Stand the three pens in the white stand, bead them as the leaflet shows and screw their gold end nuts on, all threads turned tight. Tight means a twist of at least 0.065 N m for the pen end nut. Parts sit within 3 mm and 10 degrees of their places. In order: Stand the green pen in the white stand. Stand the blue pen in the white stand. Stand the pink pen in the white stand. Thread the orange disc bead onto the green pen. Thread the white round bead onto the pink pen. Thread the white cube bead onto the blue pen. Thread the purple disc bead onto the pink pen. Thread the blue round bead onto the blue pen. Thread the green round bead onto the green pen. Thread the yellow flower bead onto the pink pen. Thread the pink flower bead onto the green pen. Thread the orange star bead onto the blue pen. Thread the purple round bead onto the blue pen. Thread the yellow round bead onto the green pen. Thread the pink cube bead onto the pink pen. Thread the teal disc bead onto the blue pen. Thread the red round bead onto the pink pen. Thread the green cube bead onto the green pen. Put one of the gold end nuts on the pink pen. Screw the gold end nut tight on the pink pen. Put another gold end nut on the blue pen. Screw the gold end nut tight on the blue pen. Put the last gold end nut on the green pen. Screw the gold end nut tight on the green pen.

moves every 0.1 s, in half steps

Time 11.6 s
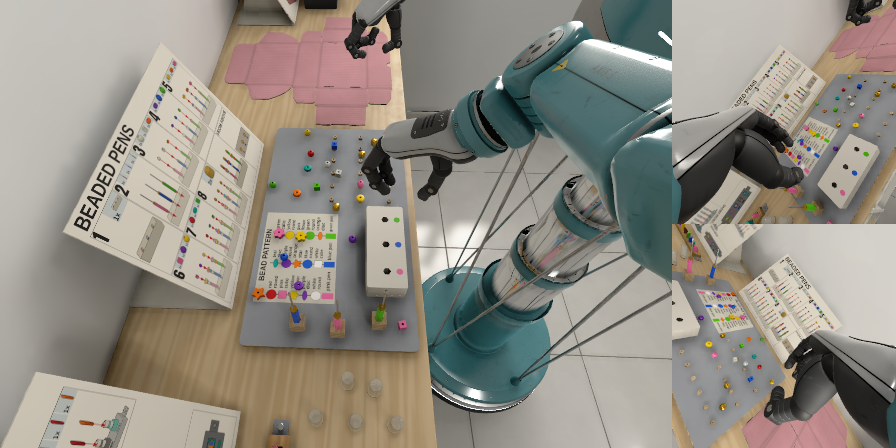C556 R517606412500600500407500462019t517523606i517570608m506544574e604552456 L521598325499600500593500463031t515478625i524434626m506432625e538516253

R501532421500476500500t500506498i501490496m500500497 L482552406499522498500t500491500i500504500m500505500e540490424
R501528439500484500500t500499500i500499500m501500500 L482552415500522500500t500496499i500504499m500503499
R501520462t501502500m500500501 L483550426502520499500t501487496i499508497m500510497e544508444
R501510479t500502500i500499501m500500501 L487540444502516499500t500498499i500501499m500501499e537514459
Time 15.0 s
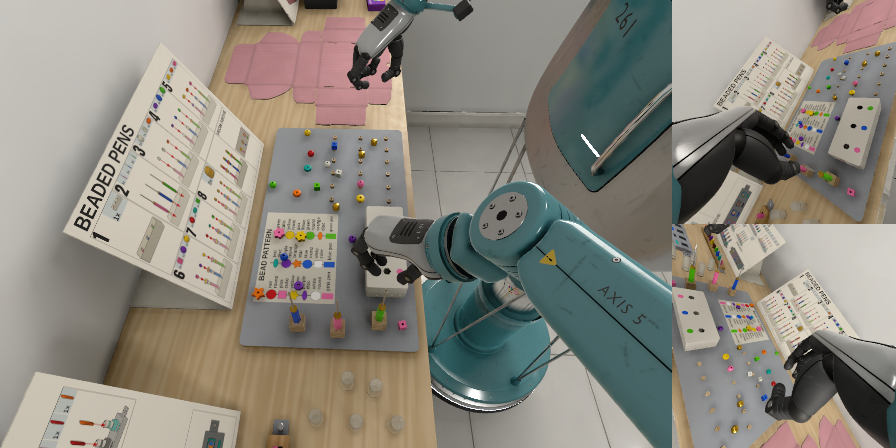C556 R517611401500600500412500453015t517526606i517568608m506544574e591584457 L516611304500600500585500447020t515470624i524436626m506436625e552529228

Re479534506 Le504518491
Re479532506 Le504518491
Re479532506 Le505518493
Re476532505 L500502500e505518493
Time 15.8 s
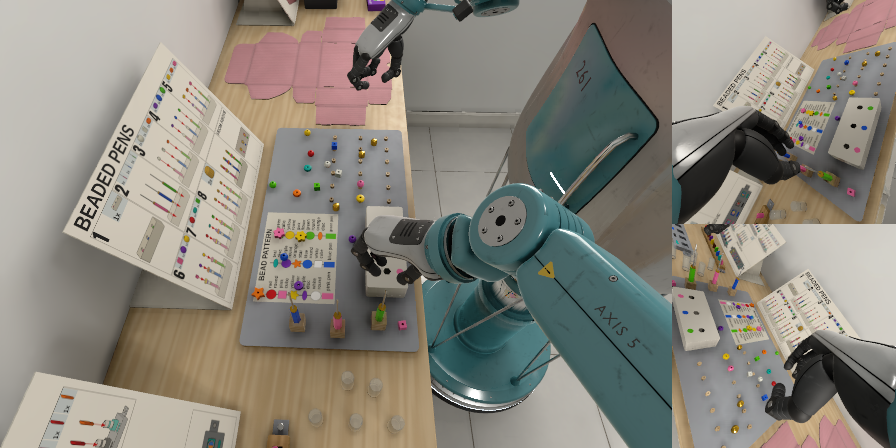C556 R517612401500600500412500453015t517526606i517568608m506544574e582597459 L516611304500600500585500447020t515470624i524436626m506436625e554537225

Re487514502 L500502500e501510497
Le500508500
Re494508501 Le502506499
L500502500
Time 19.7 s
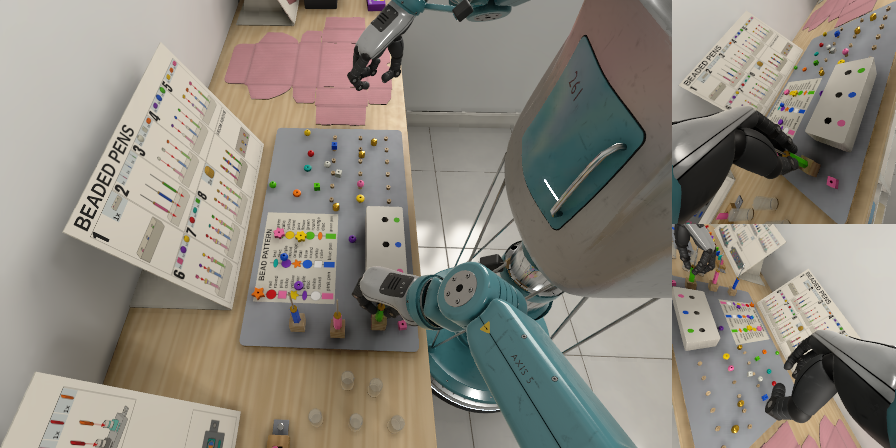C556 R517612401500600500412500453015t517526606i517568608m506544574e580599459 L516642303499600500585501447005t515465625i524446626m506442625e550559227

Lt501492498i499500499m500501499
Li499502499m500502499
Lt501495499
Li499504499
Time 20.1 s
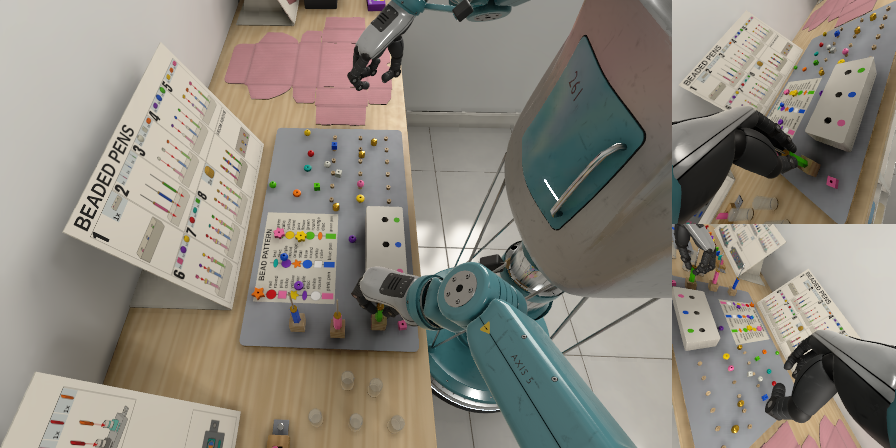C556 R517612401500600500412500453015t517526606i517568608m506544574e580599459 L516642303499600500585501447005t515462624i524444626m506442625e550559227

hold
L500494500m500503499
L500484500t501494498
L500468500e512494489
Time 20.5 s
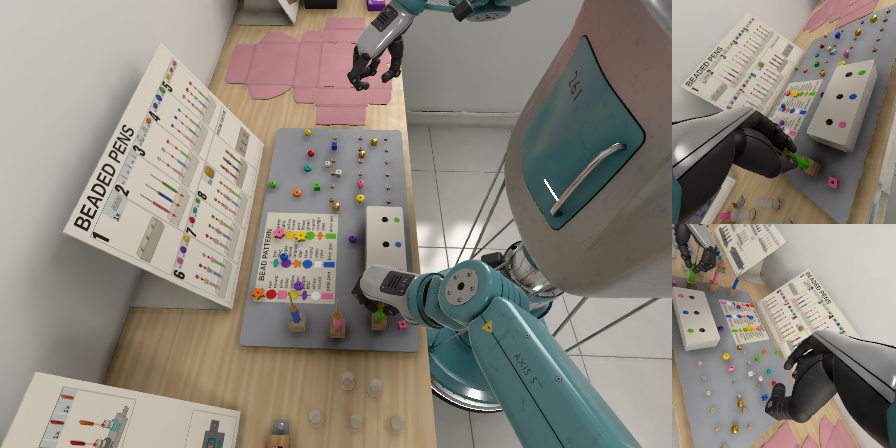C556 R517612401500600500412500453015t517526606i517568608m506544574e580599459 L516641303499600500585501447005t515463624i524445626m506442625e550558227

L501450502
L503442514
L504440534
L506448560
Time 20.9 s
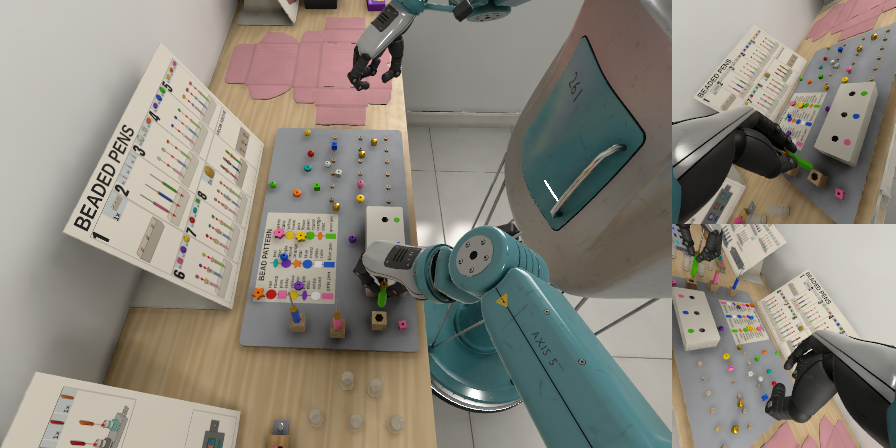C556 R517612401500600500412500453015t517526606i517568608m506544574e580599459 L517628308499600500585501447004t515462624i524445626m506442625e550554226

L506462582e432486561
L506478597e421496582
L506492602t501493498i499504498e423506597
L511502602e433516603
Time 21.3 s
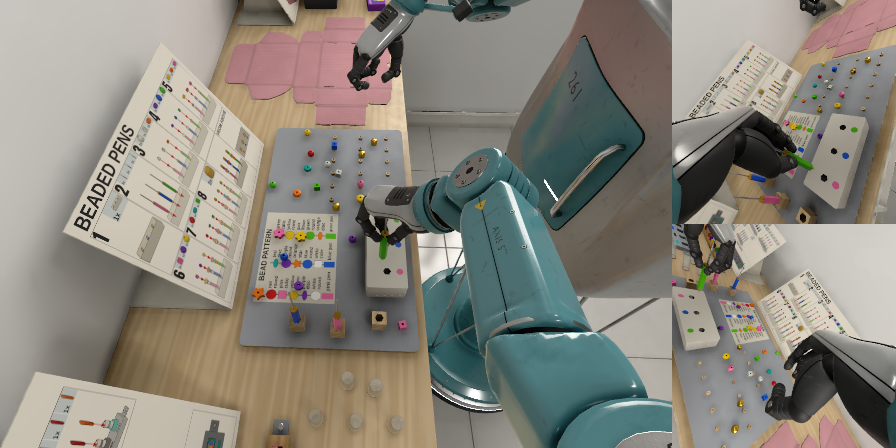C556 R517612401500600500412500453015t517526606i517568608m506544574e580599459 L518624328500600500585500447004t515462624i524445626m506442625e535553242

L513510601e445524604
L515516596e456526600
L515518584
L514516564
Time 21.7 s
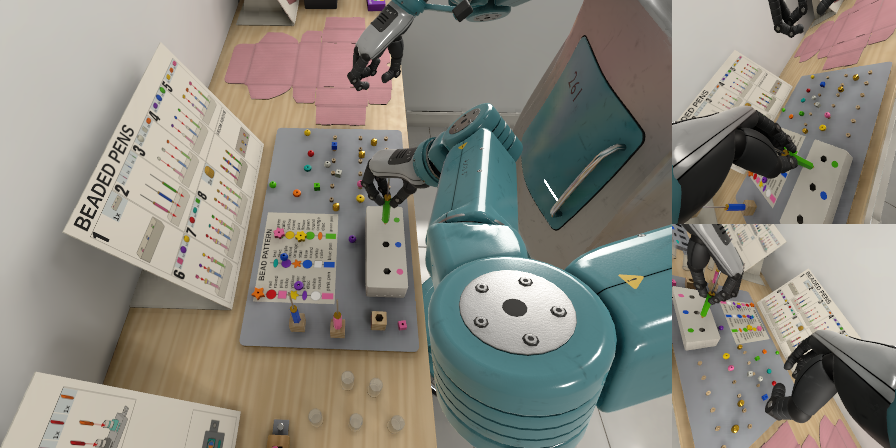C556 R517612401500600500412500453015t517526606i517568608m506544574e580599459 L521627348500600500585500447004t515462624i524445625m506442625e525558264

L510512542
L505508524
hold
hold
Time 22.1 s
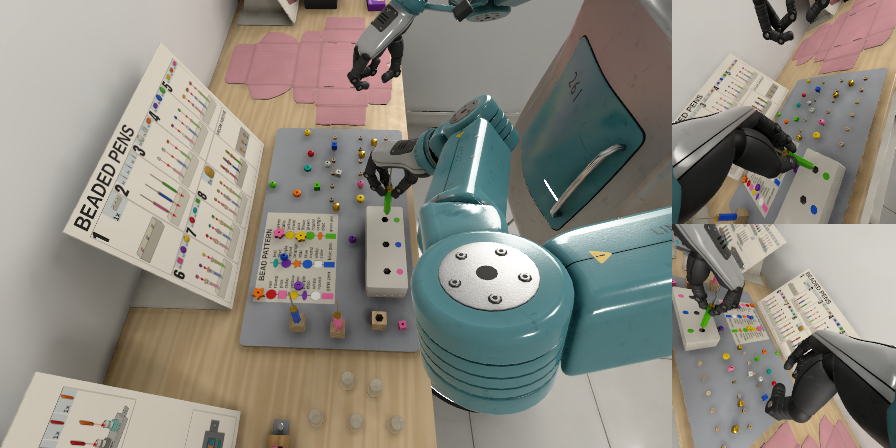C556 R517612401500600500412500453015t517526606i517568608m506544574e580599459 L522629352499600500585501447004t515462624i524445625m506442625e524561270

hold
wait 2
L499506498
L499512498
L498522496500502500500
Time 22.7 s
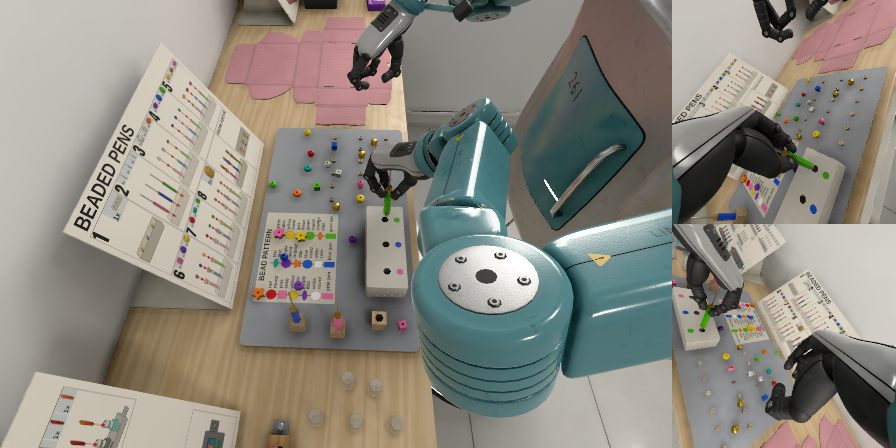C556 R517612401500600500412500453015t517526606i517568608m506544574e580599459 L522630352500600500585500447004t515462624i524445625m506442625e524562270

L496526497
L499522498
L500516500500498500500
L500510500500492500500e499504512
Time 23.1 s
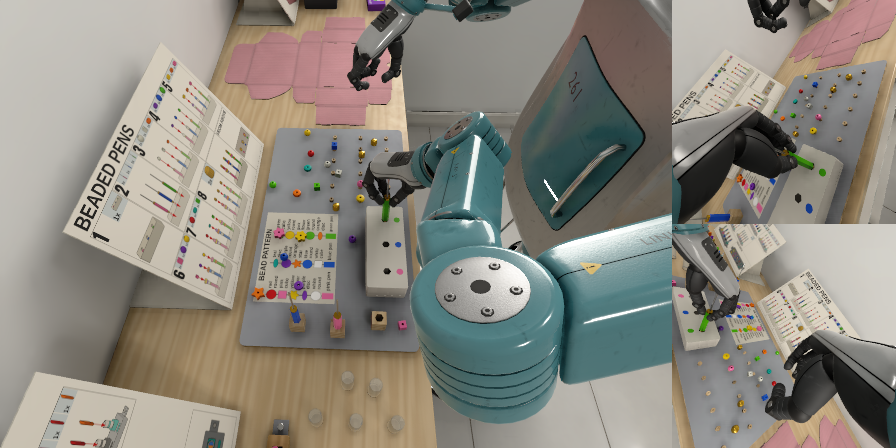C556 R517612401500600500412500453015t517526606i517568608m506544574e580599459 L522634352499600500584501446004t515462624i524445625m506442625e524565270

L500506500500490500500
L500502500500506500500
L500504500500520500500
L502510499i499504499m500504498
